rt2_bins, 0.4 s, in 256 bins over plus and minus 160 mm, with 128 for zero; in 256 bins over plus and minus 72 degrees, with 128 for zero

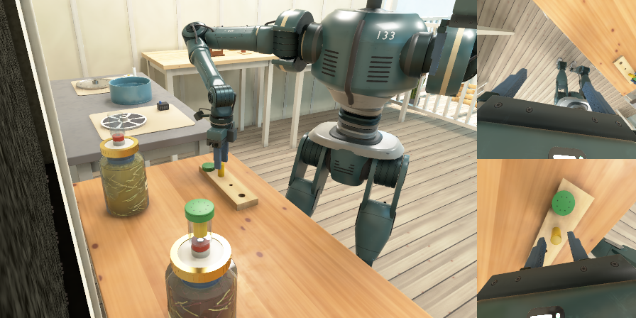R 280 -317 72, 1 0 -100, -98 -21 -1, 43. L 331 253 437, 0 0 -100, 0 -100 0, 110. Base. Camera 1072 226 568, -76 -46 -45, -53 85 2

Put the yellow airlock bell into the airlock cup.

0 128 128 128 128 128 128 218 128 128 128 128 128 128 0 128 128 128
